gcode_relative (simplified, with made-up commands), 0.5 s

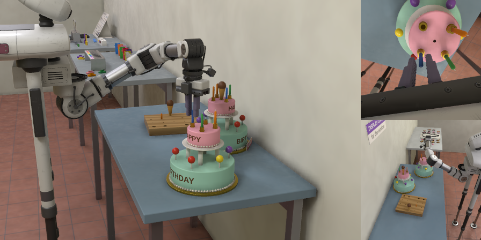R 627 -329 253, 0 0 -100, 56 -83 1, 20. Base. Camera 147 -1759 709, 28 91 -30, 96 -29 0

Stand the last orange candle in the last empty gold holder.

G91 G1 X3.4 Y33.9 Z51.7 A0.4 B0.0 C0.0 S19.7
